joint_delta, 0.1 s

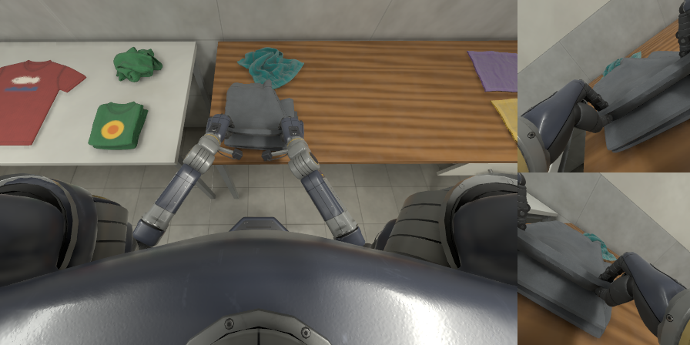R joints -54 -11 28 102 -33 -32 47, 494 -90 866, 49 10 -87, 87 2 49, 4, tips 15 33 124, 22 51 126, 4 52 126, -13 48 122, -28 49 109. L joints 99 19 -125 101 -15 -27 39, 504 109 865, 47 -16 -87, -86 13 -49, 4, tips 16 -33 125, 21 -52 126, 5 -53 126, -13 -49 123, -28 -49 109. Torso joints 630. Base. Head 0 69. Camera 88 0 1465, 36 0 -93, 0 -100 0

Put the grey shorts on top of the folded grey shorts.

R509478471497448510563496t504533486i496478490m501490495r500500499l500500500 L524522452500437513577496t504465484i498522490m500510495r500503499l500499500 T499 B500500500 E500499
